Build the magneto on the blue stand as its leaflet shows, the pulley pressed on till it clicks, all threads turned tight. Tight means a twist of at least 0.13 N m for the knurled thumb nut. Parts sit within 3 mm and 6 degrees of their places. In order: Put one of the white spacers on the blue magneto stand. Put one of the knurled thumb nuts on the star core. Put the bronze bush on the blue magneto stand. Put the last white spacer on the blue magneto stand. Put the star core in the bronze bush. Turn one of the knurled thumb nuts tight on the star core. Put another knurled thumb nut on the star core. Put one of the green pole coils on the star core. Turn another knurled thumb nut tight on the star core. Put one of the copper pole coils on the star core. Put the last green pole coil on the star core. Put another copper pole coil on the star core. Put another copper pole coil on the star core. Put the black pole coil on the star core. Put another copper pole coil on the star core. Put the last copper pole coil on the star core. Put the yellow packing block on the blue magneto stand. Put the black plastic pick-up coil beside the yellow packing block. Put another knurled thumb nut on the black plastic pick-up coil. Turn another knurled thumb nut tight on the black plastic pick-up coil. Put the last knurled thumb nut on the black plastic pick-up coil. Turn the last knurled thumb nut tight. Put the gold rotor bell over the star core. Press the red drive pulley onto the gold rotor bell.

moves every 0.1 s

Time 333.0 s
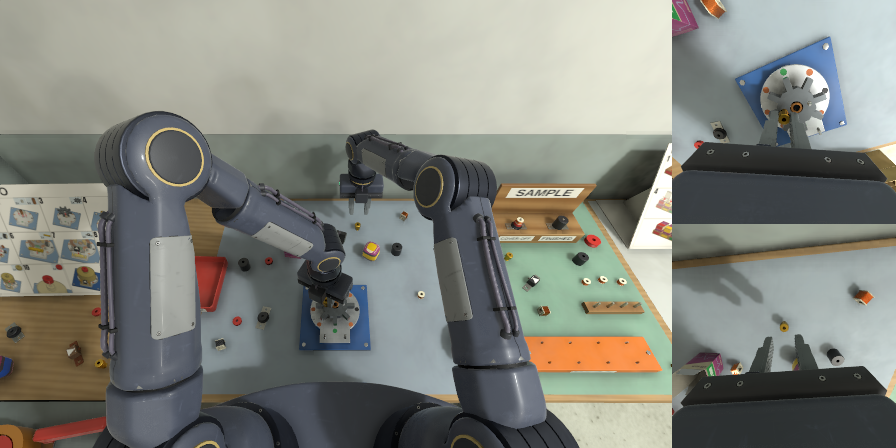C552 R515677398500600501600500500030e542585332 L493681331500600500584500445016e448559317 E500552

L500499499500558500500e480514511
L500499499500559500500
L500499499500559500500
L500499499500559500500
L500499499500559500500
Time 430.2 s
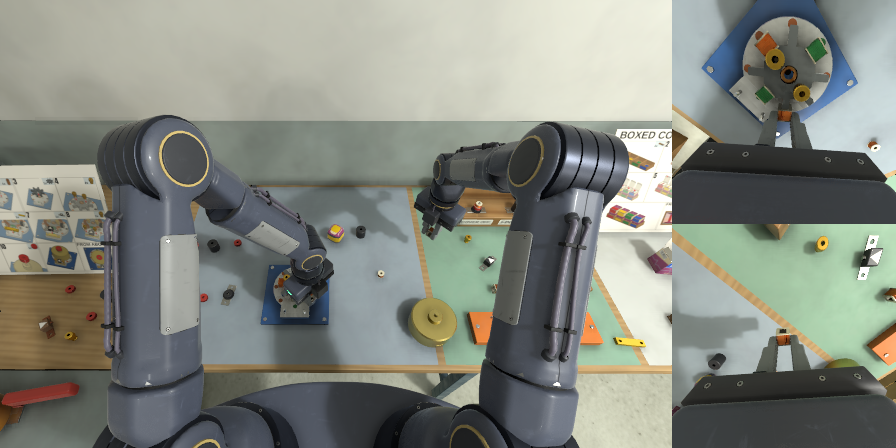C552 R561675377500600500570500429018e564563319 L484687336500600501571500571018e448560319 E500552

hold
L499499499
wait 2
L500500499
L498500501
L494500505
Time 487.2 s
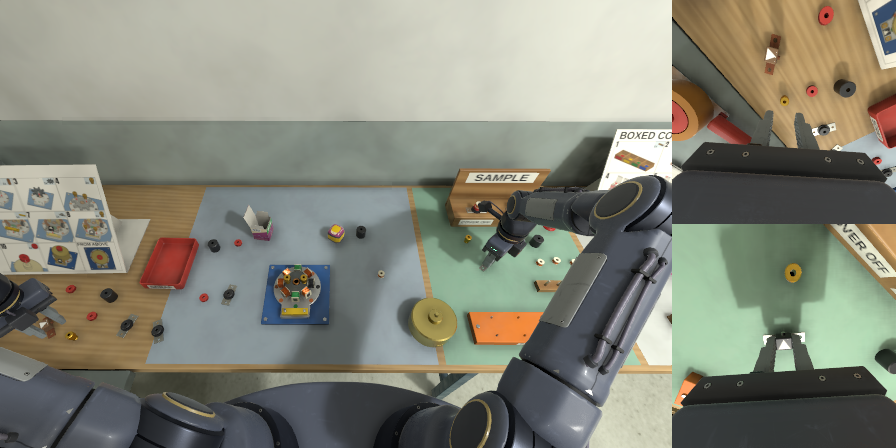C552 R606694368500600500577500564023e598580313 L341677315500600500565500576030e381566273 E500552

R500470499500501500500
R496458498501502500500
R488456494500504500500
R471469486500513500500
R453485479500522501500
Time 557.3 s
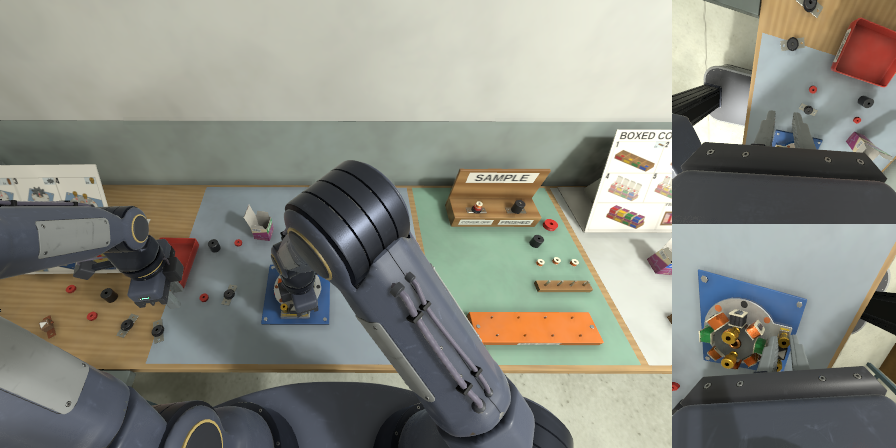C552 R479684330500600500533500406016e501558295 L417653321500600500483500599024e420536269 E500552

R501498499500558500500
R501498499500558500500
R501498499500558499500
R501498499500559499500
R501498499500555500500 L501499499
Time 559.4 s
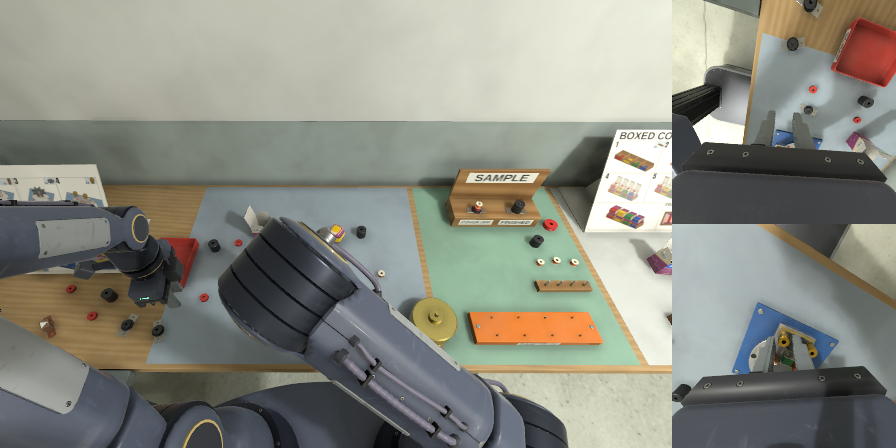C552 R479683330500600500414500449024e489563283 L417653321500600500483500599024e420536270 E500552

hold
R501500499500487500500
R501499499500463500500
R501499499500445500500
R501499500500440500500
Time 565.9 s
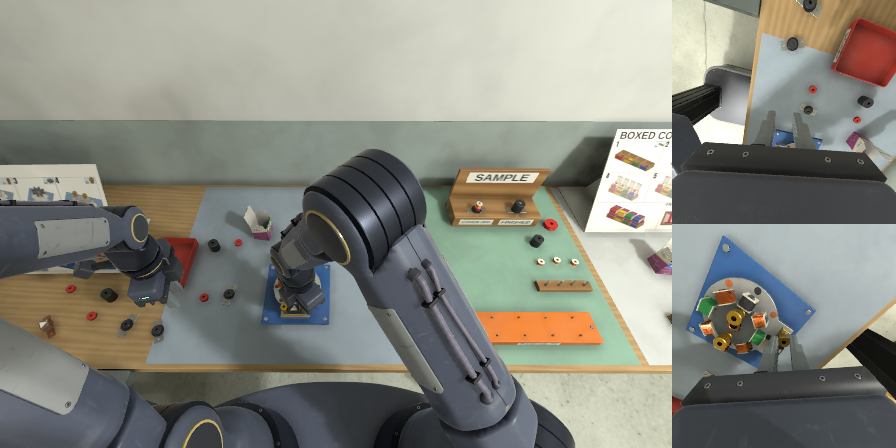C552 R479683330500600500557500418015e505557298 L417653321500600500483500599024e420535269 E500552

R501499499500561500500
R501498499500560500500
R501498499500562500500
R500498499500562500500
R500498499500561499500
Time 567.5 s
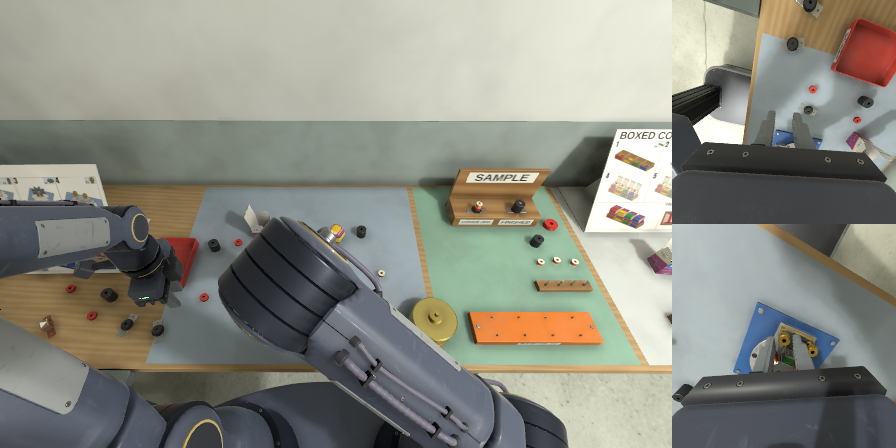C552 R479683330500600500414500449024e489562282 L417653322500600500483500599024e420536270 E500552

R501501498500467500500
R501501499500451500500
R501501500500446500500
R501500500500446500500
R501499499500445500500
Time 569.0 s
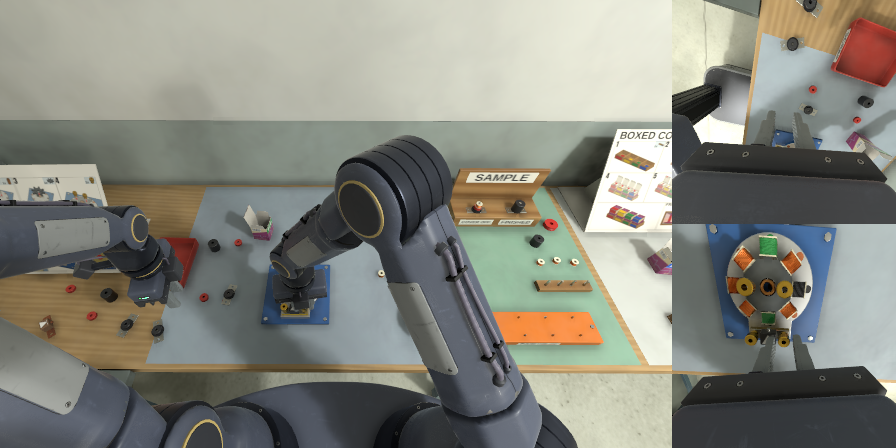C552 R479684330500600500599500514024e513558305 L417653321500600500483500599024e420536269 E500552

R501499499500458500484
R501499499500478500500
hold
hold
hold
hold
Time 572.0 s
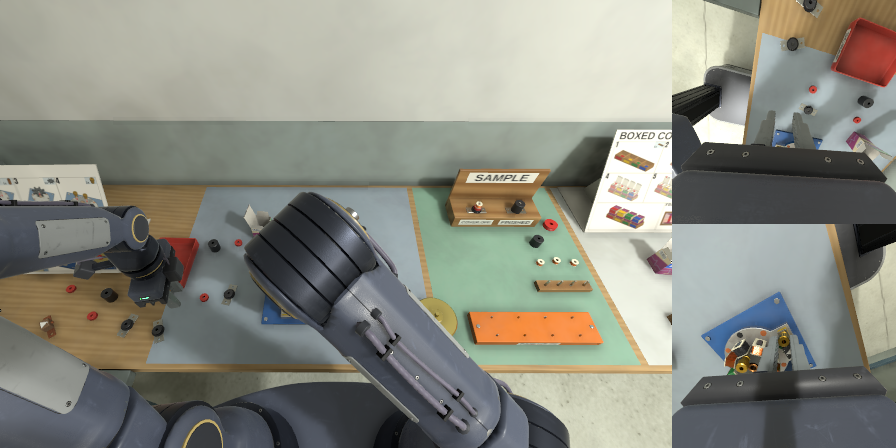C552 R479684330500600500462500408016e493560288 L417653322500600500483500599024e420536270 E500552

hold
R501500499500500500510
R501500499500500500508
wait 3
R501500499
R501498499
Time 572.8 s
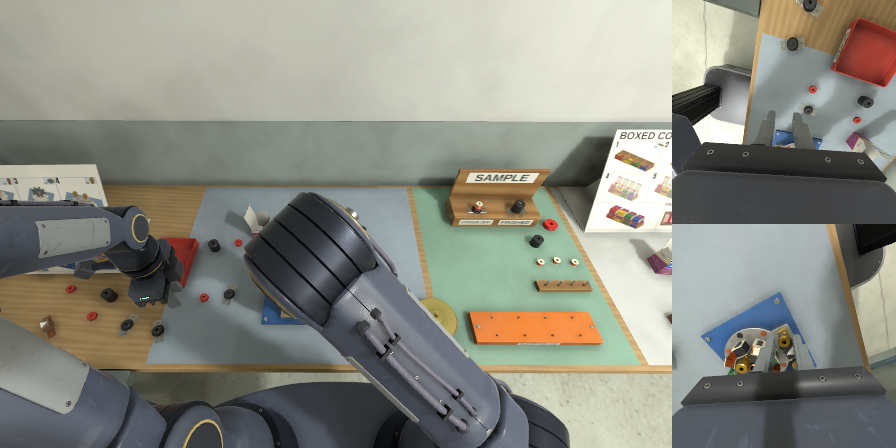C552 R479684330500600500462500408024e493561288 L417653321500600500483500599024e420536270 E500552

R501487499
R504475499501498501523
R517472498501488501500
R534478496500477500500
R550485496500466499500
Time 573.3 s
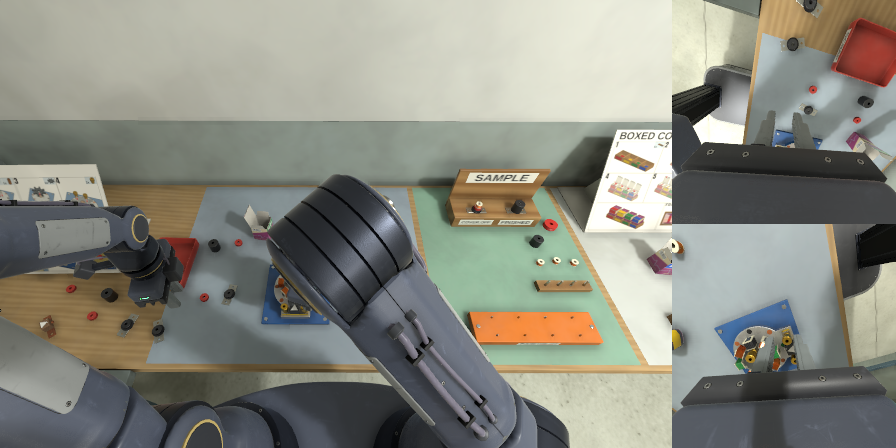C552 R486674329500600500477500403034e502552286 L417653322500600500483500599024e420536270 E500552

R558490494500459499500
R562493493500456500500
R562493493500455500500e560483517
R561494494500456500500e559487512
R561494494500456499500e558490506
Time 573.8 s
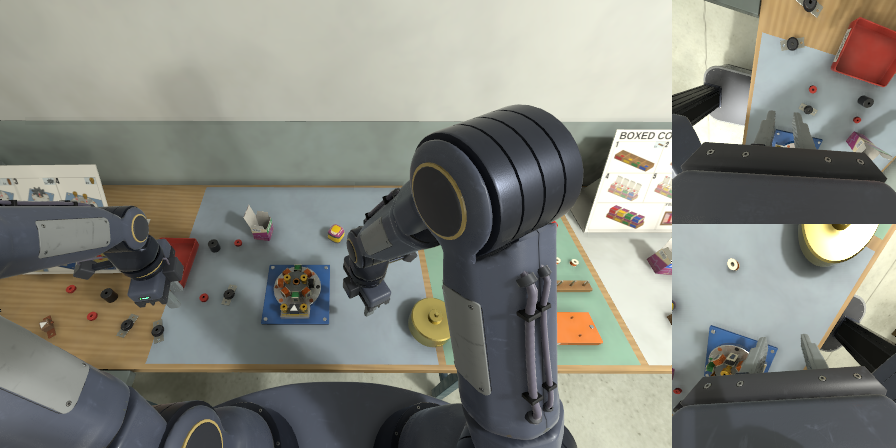C552 R517670327499600501552501414047e530542293 L417653321500600500483500599024e420536270 E500552

R563494493500456499500e559492501
R561493494500457499500
R562493494500456499500
R558495494500458499500
R545499495500468499500
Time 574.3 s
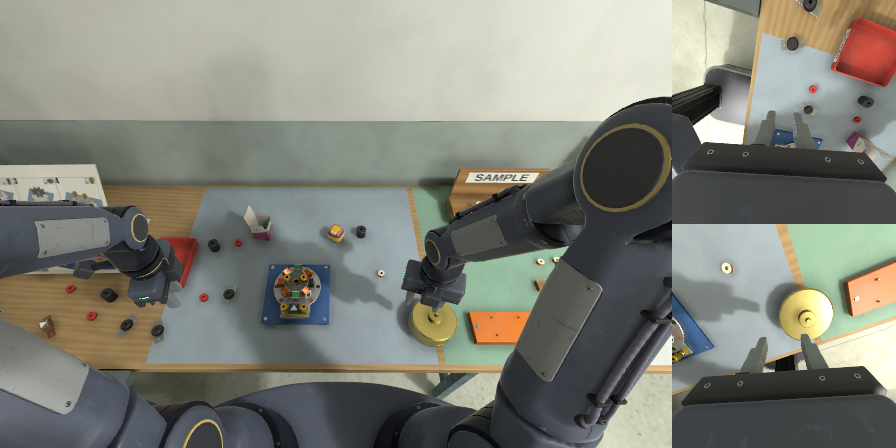C552 R549667324499600501597501477047e561538290 L417653321500600500483500599024e419536270 E500552

R528504497500480499500
R515505498500488500500
R508503499500494500500
R505501500500497500500
hold
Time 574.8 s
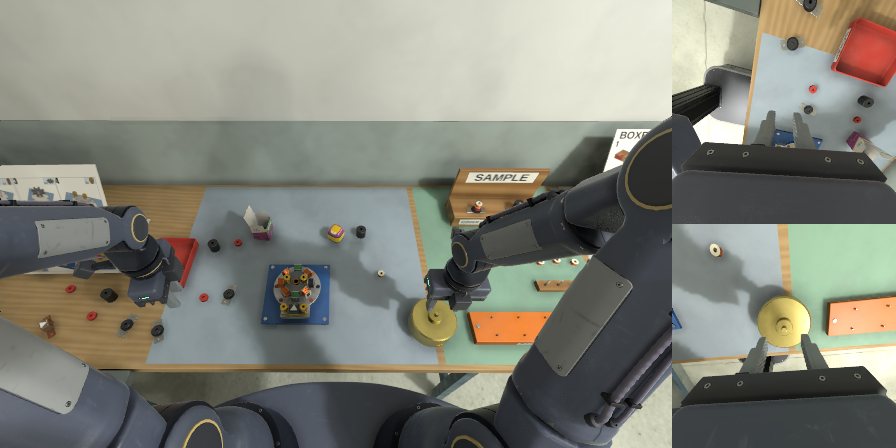C552 R557669323499600500600501499047e567540290 L417653322500600500483500599024e419536270 E500552

R501500499
R500500499500500499500
hold
hold
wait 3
R499500499
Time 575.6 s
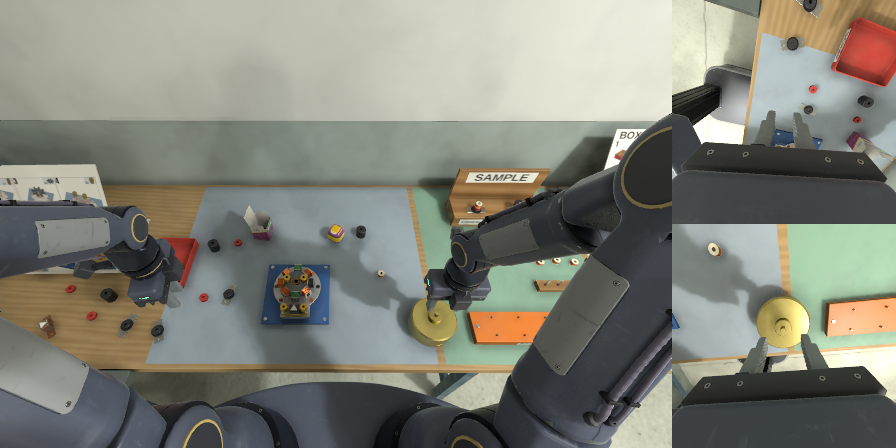C552 R557669323500600500600500499047e567540290 L417653321500600500483500599024e419536270 E500552

hold
hold
hold
R500513499
R499526500500499501500
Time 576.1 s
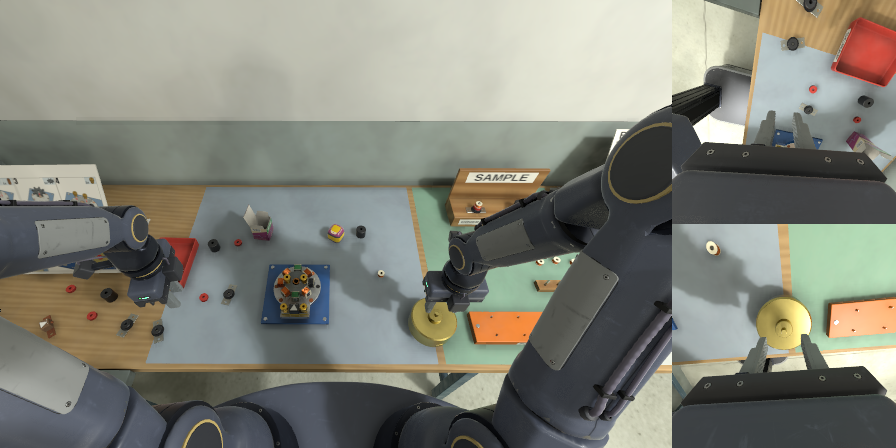C552 R557673323500600500600500499047e566541293 L417653322500600500483500599024e419536270 E500552

R499528501
R500522500500500500500
R500518498
R500516498
R501511499
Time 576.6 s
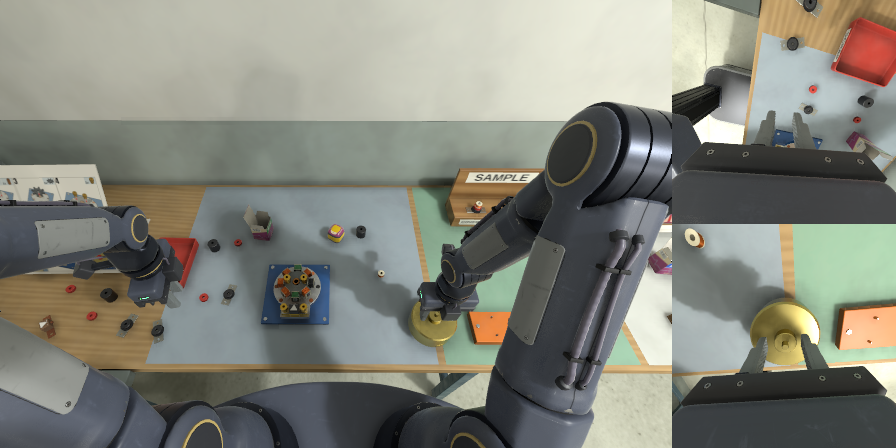C552 R557684323500600500600500500047e563548305 L417653321500600500483500599024e419536269 E500552

hold
hold
R500499499500500500474
hold
hold
hold
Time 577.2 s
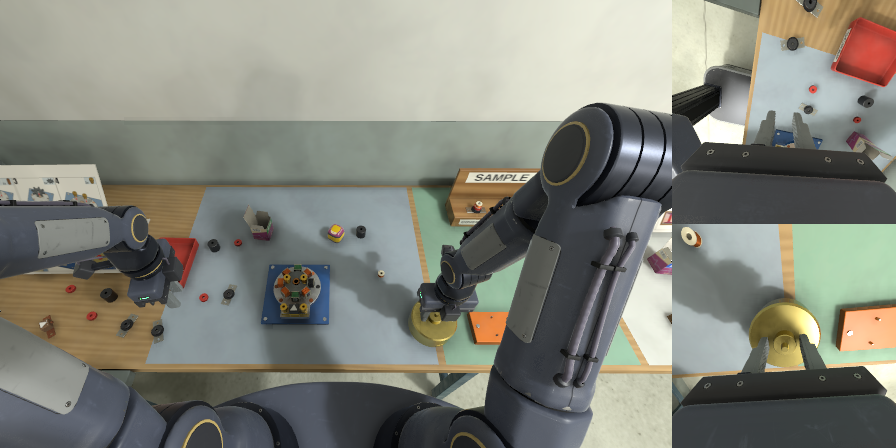C552 R557684323500600500600500500036e563549306 L417653321500600500483500599024e419536269 E500552

hold
hold
hold
hold
R500484499 L500486499
R500468499 L500473499
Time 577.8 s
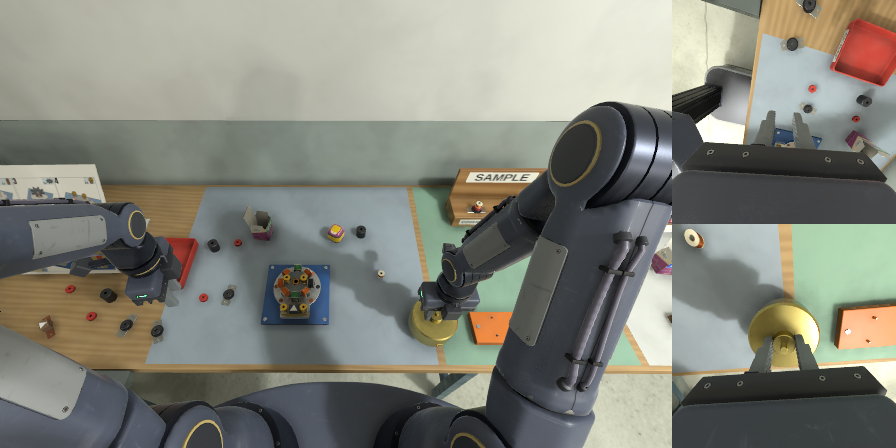C552 R557680323500600499600500500031e563548304 L417649321500600500483500599024e419535267 E500552

R500453499 L500468498
R497446499 L500473498
R484449505501501500500 L501484500
R467457510501502500500 L500494500
R450477514500503500500
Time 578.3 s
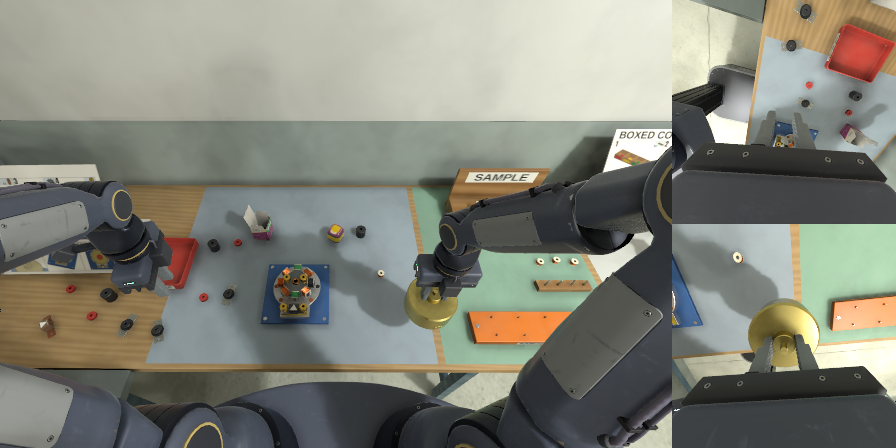C552 R548658326500600500600500498031e566536283 L417640322500600500483500599024e419534259 E500552

R440493517500504501500 L499500499
R434502518500504500500
R435502518501504500500
R434502518501504501500
R435502518501504501500
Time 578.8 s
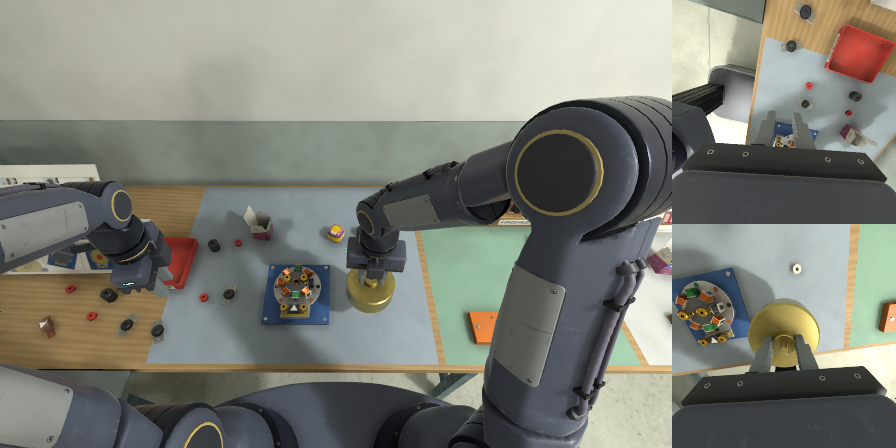C552 R515660335500600500600500490031e547540294 L417640321500600500483500599024e420534259 E500552

R434502518501504500500
R435502518501504500500
R436502517500504501500
R437502517500504501500
R447505515501503501500
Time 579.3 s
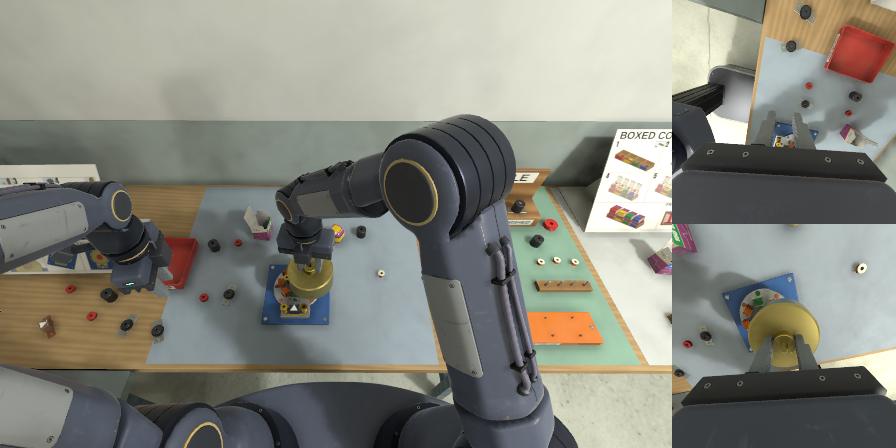C552 R481662345500600499598500483031e523550302 L417641321500600500483500599024e420534259 E500552

R462508511501503501500
R481505505
hold
hold
hold
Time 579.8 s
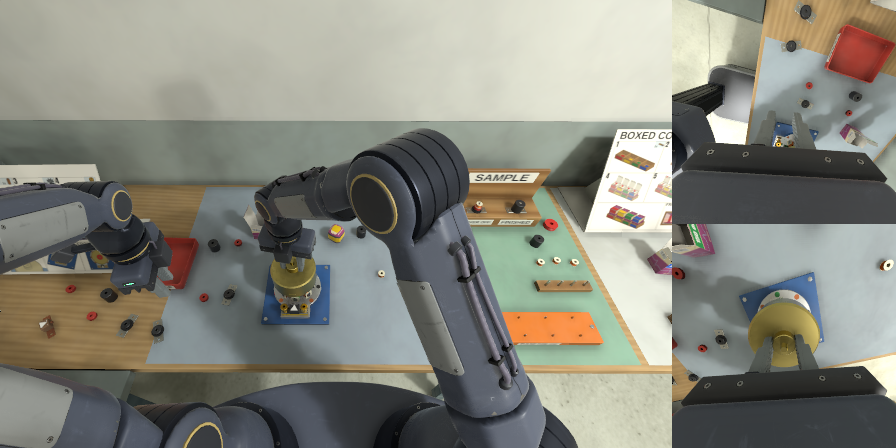C552 R473665347500600500598500481031e516555304 L417640321500600500483500599024e420534259 E500552

R501497500
hold
hold
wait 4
R501503499
R501509500
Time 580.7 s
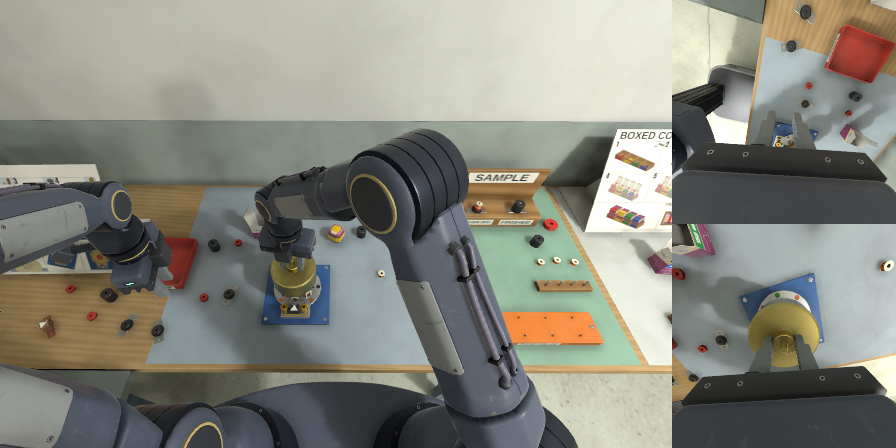C552 R473666347499600500598501481031e516556305 L417641321500600500483500599024e420534259 E500552

R502511499
R502508500
R501505499
R501504499
R501501499
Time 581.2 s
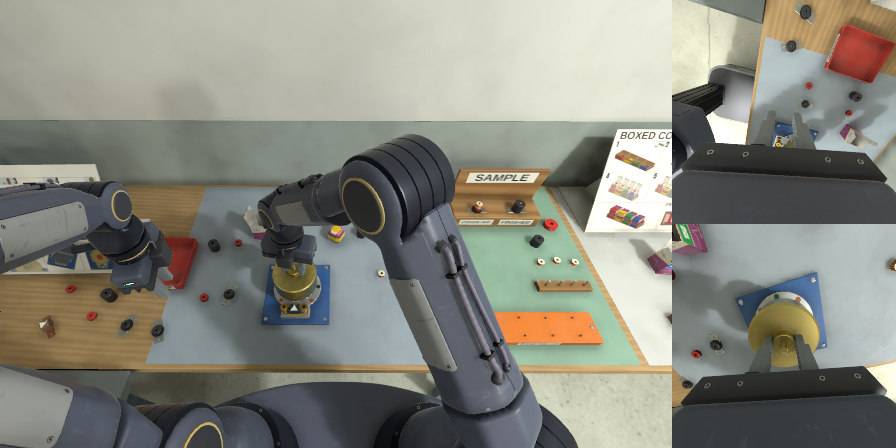C552 R473672347500600500598500481031e514559307 L417641321500600500483500599024e420534259 E500552

hold
hold
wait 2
R501503499
R501510499
R501510499
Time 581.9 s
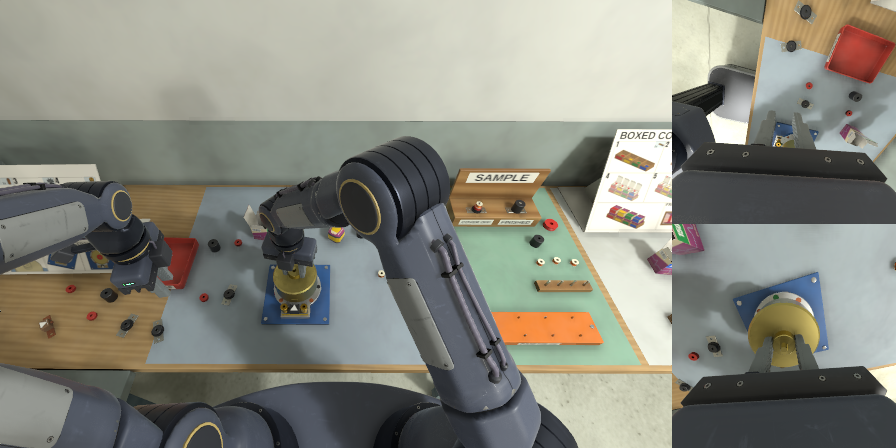C552 R473675347499600500598500481031e513561308 L417641321500600500483500599024e420534259 E500552

R501504499
R500499499
hold
hold
R501498499
R501499499500500500510
R501499499500500500506
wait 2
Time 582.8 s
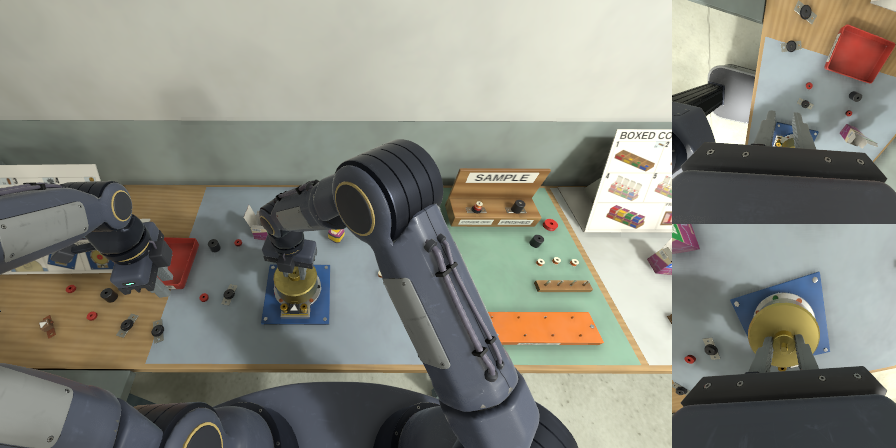C552 R473676347500600500598500481031e512562308 L417641321500600500483500599024e420534259 E500552

hold
hold
R501497499
R501486499
R504475499500500500515
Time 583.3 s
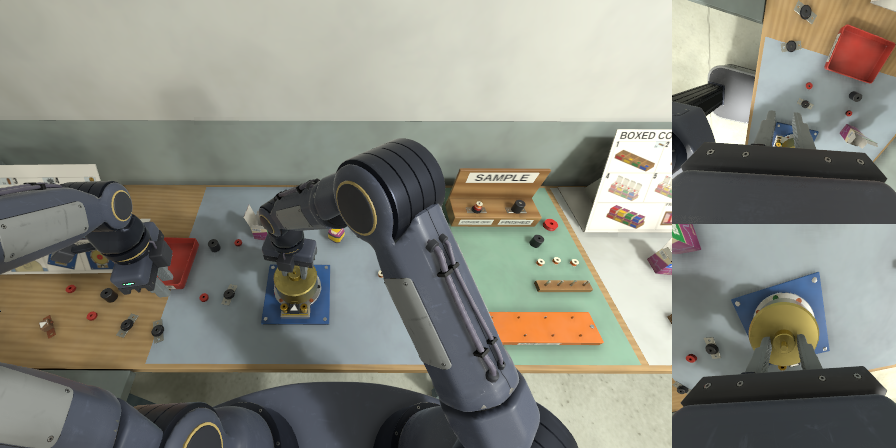C552 R473674347500600500598500481037e513560308 L417641321500600500483500599024e420534259 E500552

R518474501500501500500
R535480504500504500500
R551490506500506500500
R560498507500507500500
R563503508500507500500
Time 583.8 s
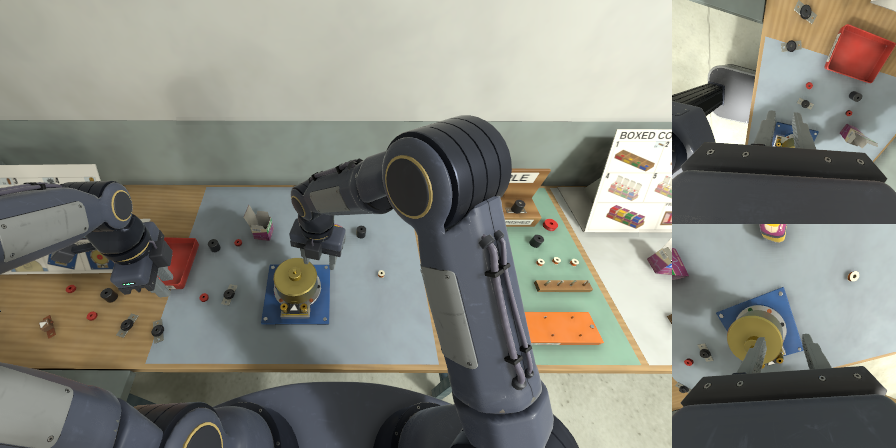C552 R492666350500600500597500474052e526552306 L417641321500600500483500599024e420534259 E500552

R565504508500507500500
R563504507500507500500
R564504508500508499500
R563503508500508499500
R565503508500507500500
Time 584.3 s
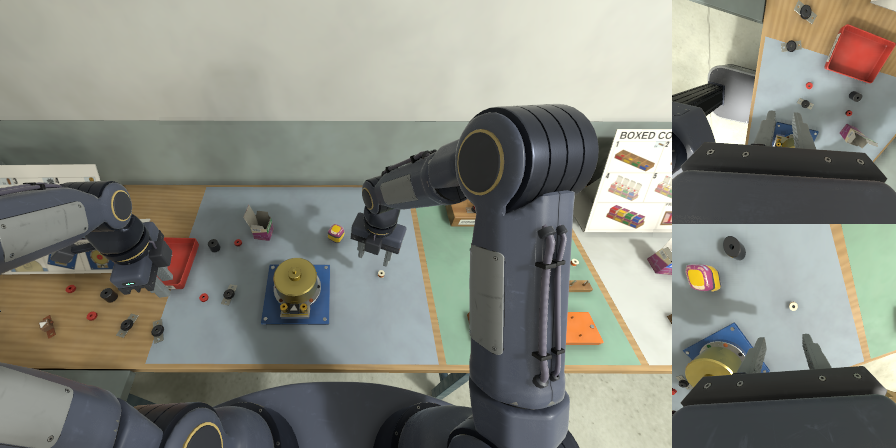C552 R525669355500600500592500461052e544550308 L417641321500600500483500599024e420534259 E500552

R564503508500507500500
R564504507500507500500
R563504508500508500500
R564504508500508500500
R564503508500507499500
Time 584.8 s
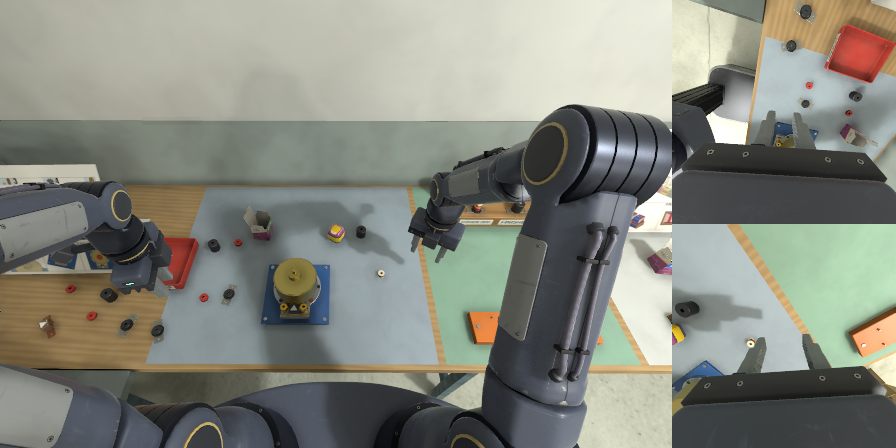C552 R558671359499600500586500449052e562552309 L417640321500600500483500599024e420534259 E500552

R563503508501507499500
R562503508501507500500
R563504507500507500500
R564504507500508500500
R563504508500508499500
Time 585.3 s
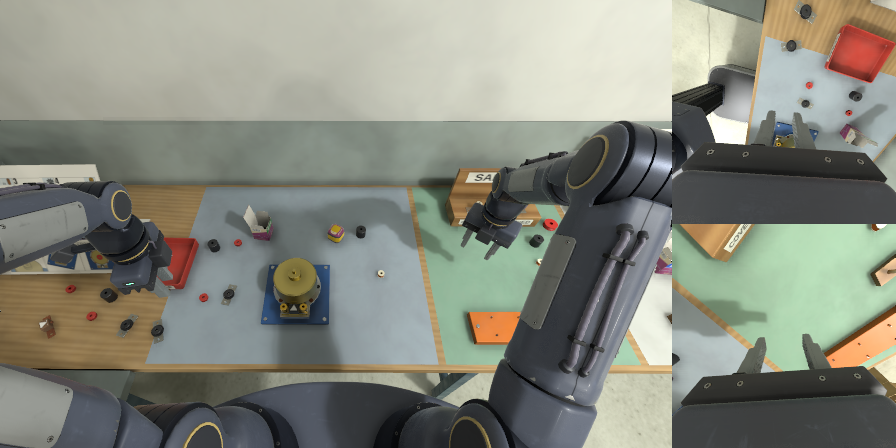C552 R591673363499600500579500438052e577558310 L417640321500600500483500599024e419534259 E500552

R562503508500507499500
R563503508500507500500
R563503508501507500500
R562504508501507500500
R557504507500507499500
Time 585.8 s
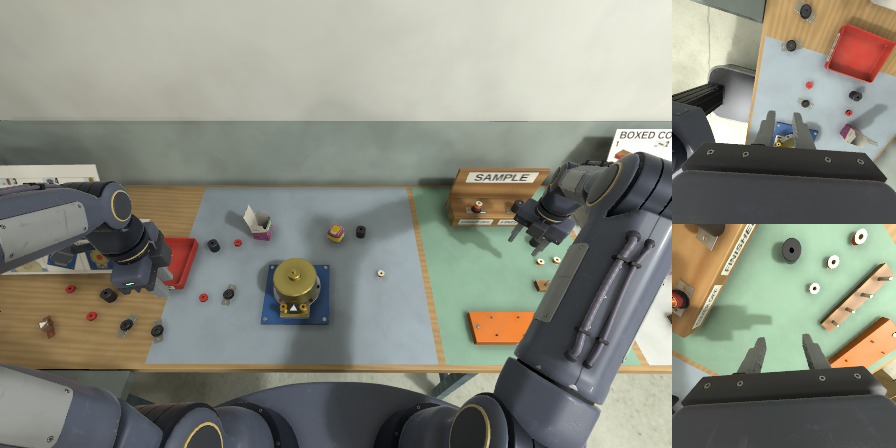C552 R623675368499600500570501429052e591571313 L417640321500600500483500599024e419534259 E500552

R552503506500507499500
R538501505
R526500503501503500500
R511500501
hold
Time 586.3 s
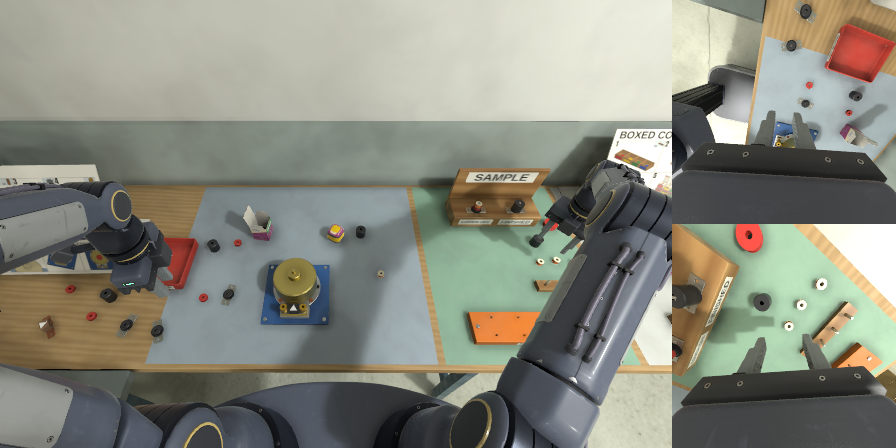C552 R642676370499600500564500423052e598584314 L417640321500600500483500599024e419534259 E500552

R499499500
hold
hold
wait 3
R498498499
hold
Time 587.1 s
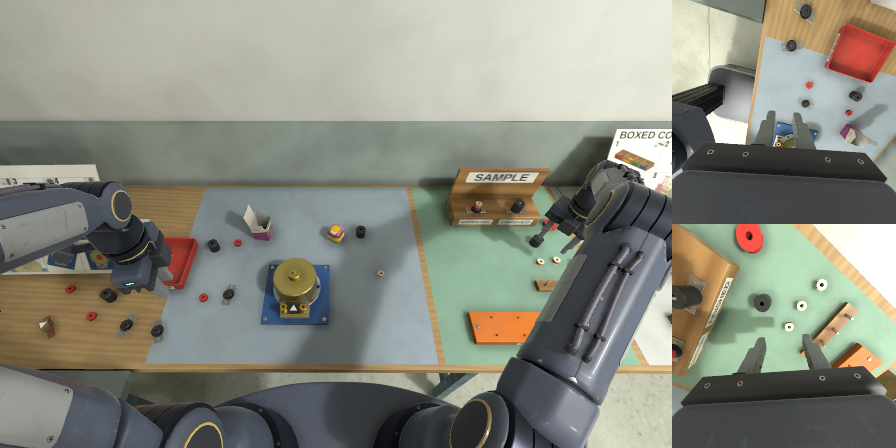C552 R642676371500600500564500423052e598584314 L417640321500600500483500599024e419534259 E500552

hold
R500499499
hold
B503498500
B512492500
B525483500
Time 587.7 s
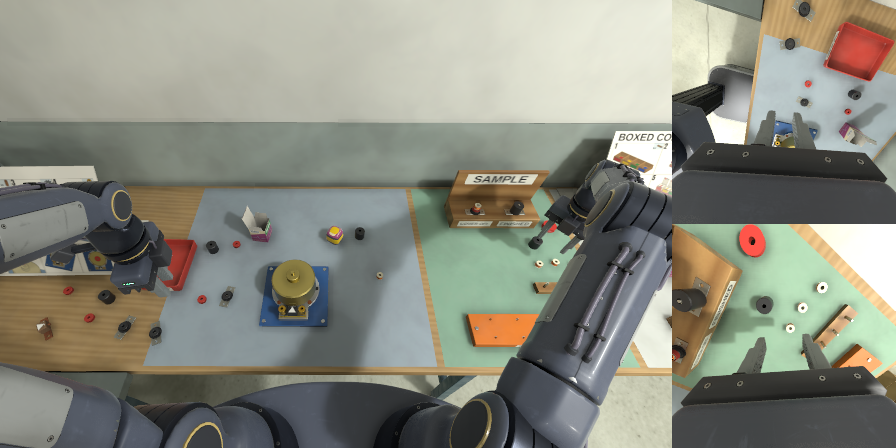C552 R642676371500600501564501423052e598584315 L417640322500600500483500599024e419534259 E500552

B538475500
B546470500
B549469499
B547470499
B541473500
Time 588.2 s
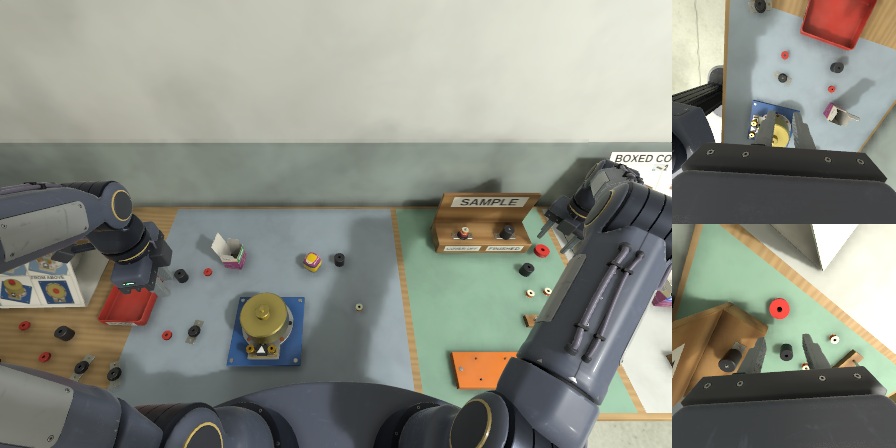C552 R641677370500600500564500423052e596584312 L417640321500600500483500599024e417534256 E500552

B530480500
B517489500
hold
hold
hold
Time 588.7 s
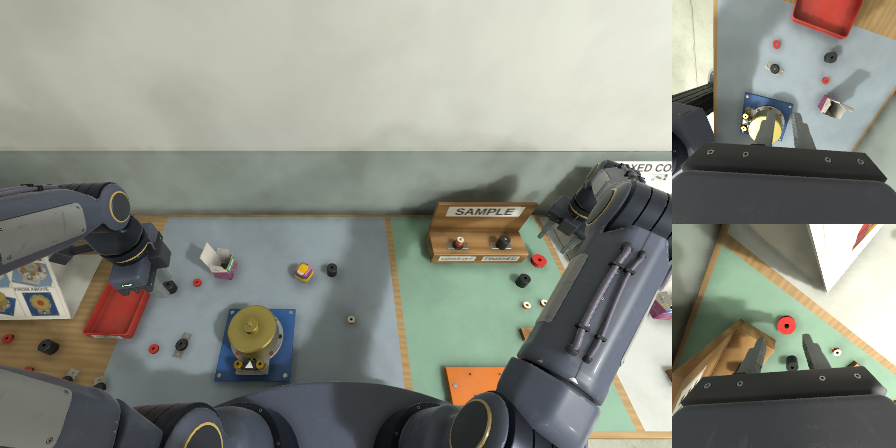C552 R641676371500600500564501423052e598583315 L417640321500600500483500599024e419534259 E500552

hold
hold
hold
hold
R499516497
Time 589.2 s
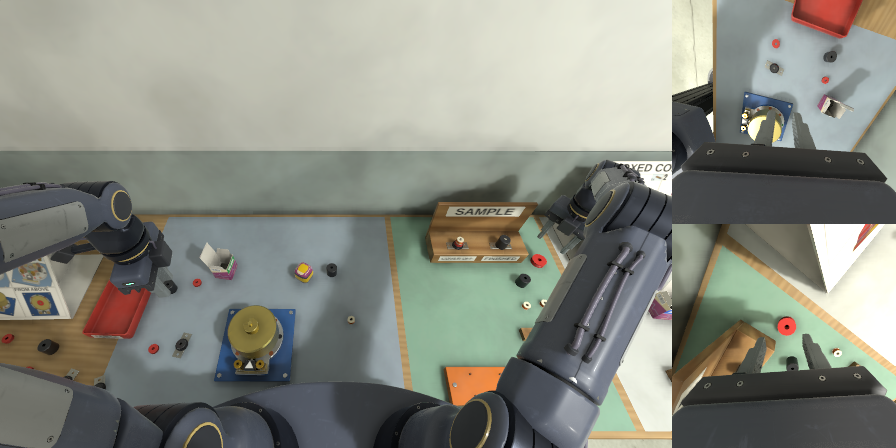C552 R641676371500600500564500423052e598584314 L417640321500600500483500599024e419534259 E500552

R500533496
R500539496
R500533497
R499526497
R499520498
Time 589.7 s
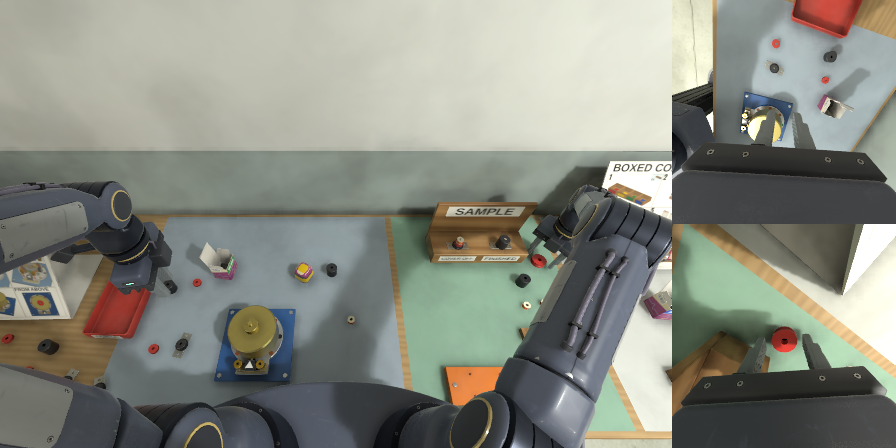C552 R641694369499600500564500423052e600593317 L417640321500600500483500599024e419534259 E500552

R500511499
hold
hold
R499498499500500499476
hold
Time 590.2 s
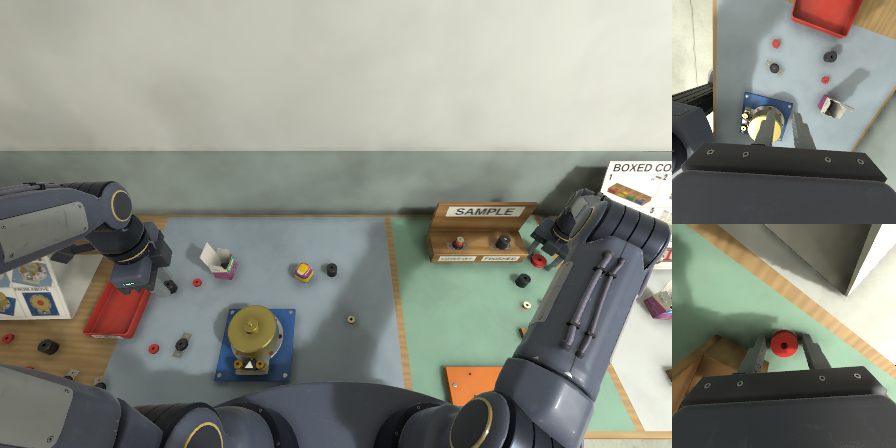C552 R642696369500600500564500423052e600595317 L417640321500600500483500599024e419534259 E500552

R499499499500500500500
hold
hold
hold
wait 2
R500484499
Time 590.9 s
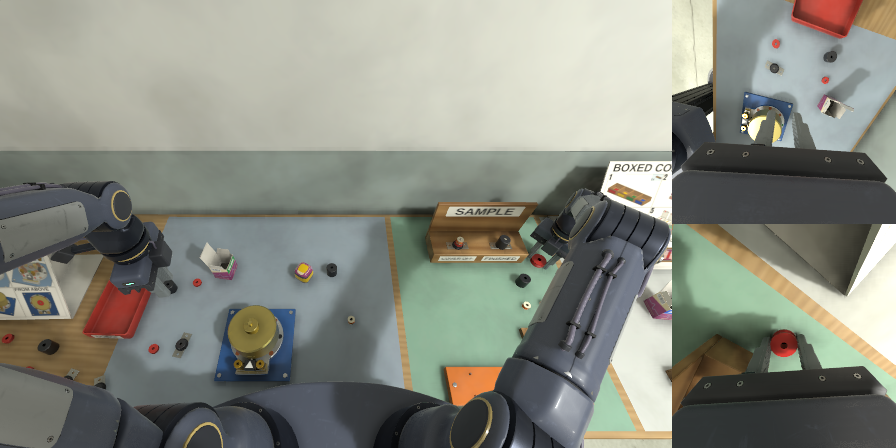C552 R641696369500600500564500423036e600595317 L417640321500600500483500599024e419534259 E500552

R500468499
R500451500500499500500
R495446499500497500500
R481452494500490500500
R463464489500484500500
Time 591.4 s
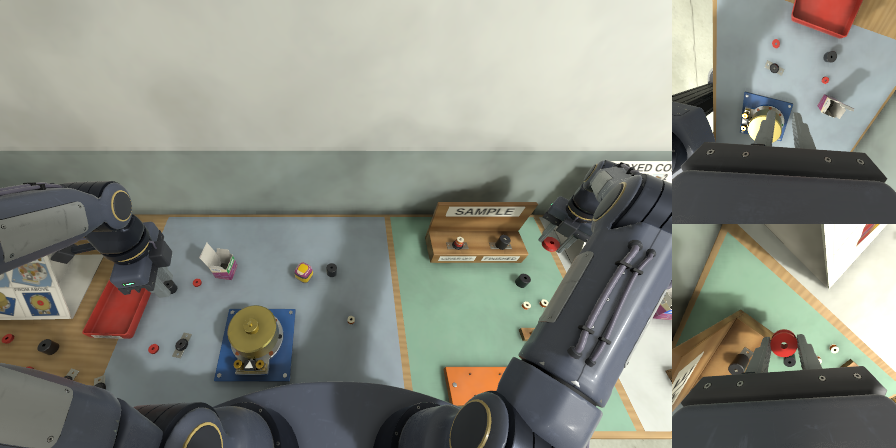C552 R639674368500600501569500428036e597578313 L417640321500600500483500599024e419534259 E500552

R448482485500482500500
R438492483500482500500
R435498482499483500500
R434499482499484500500
R433500481499483501500
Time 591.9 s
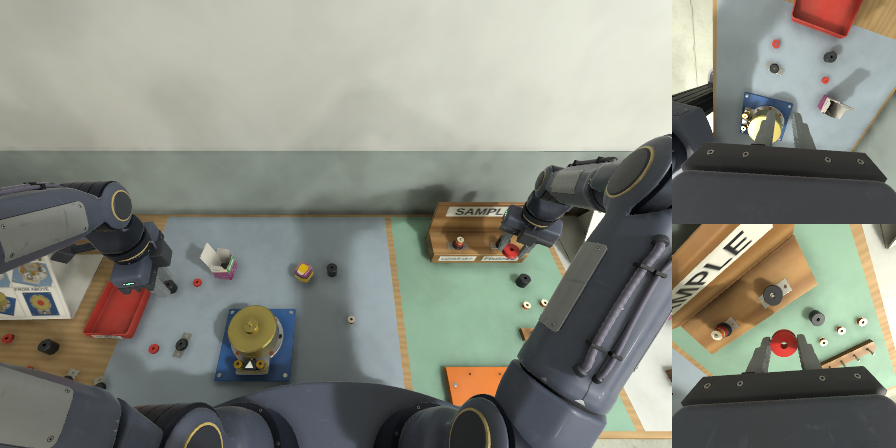C552 R605670359501600500590500455036e585559306 L417640321500600500483500599024e419534259 E500552

R435499481500483501500
R435499481500483500500
R433499481500483500500
R434500482500483500500
R439502483499484500500
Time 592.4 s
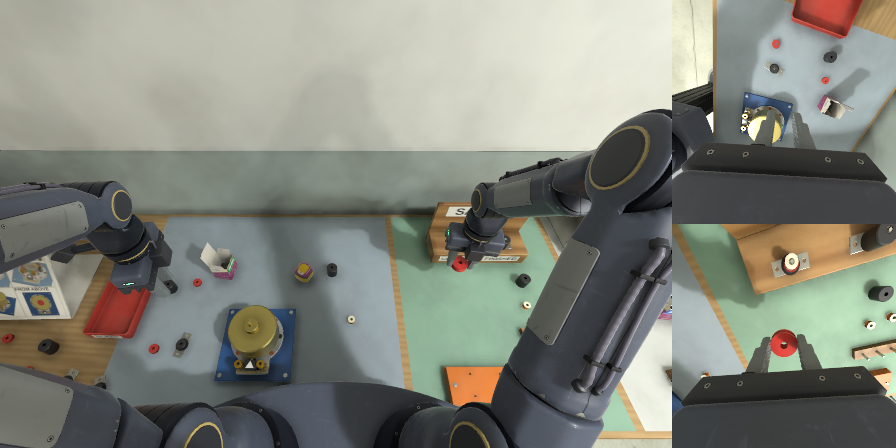C552 R571670350501600501599499485036e573549303 L417640321500600500483500599024e420534259 E500552

R455511487499487501500
R473520491500491501500
R489517496
R496507498
R500500499500500500500
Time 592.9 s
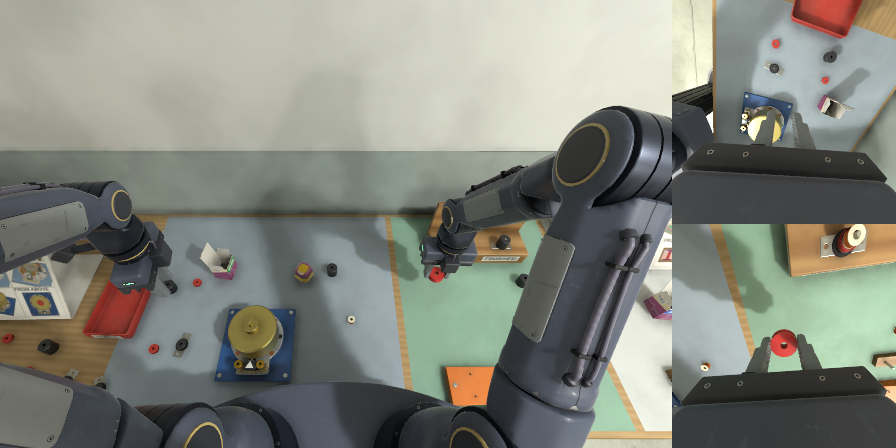C552 R560676347500600500600500496036e567551307 L417640321500600500483500599024e420534259 E500552

hold
hold
B493505500
B482514500
B469523500
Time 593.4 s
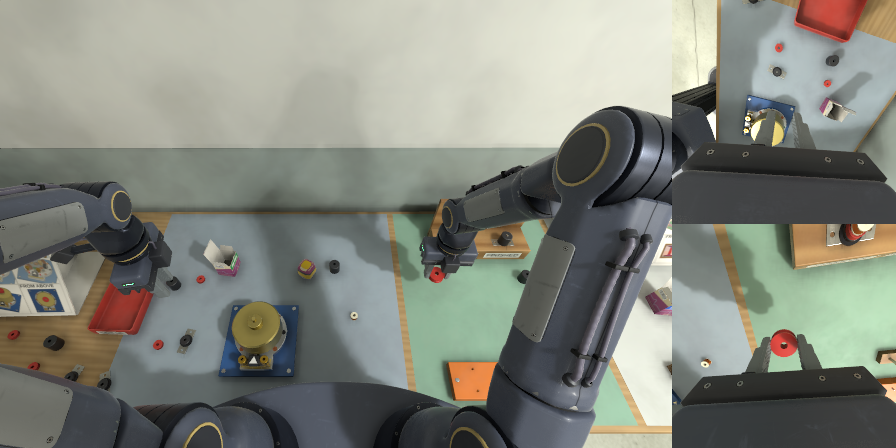C552 R560677346500600500600500496036e567551307 L417640321500600500483500599024e420534259 E500552

B460529500
B454533500
B455534500
B458532500
B465526500
